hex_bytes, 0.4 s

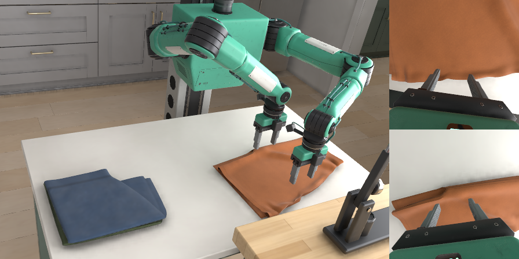R 356 822 1283, 0 100 0, 85 0 52, 71. L 455 826 1106, 0 100 0, 86 0 51, 70. Base. Camera 885, 6 53 85, 99 -12 0

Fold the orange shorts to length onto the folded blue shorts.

7F680580E8127F081E5B78097F580B7FF8028345D1800800800
